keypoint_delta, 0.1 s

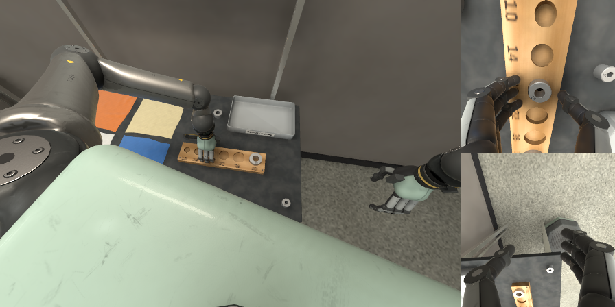R 473 543 129, -1 100 -1, -16 -1 -99, 77, tips 0 -48 145, 23 46 147, 0 47 147, -23 46 147. L -95 694 353, 0 100 0, 17 0 99, 66, tips 0 42 145, 23 -37 146, 0 -42 146, -23 -34 147. Base. Camera 736, 0 90 44, 100 0 0

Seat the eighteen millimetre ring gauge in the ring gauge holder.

R500500500499500496500500504t500500500i500500500m500500500r500500500 L499478505499499487503499513t500495500i500505500m500508500r500503500
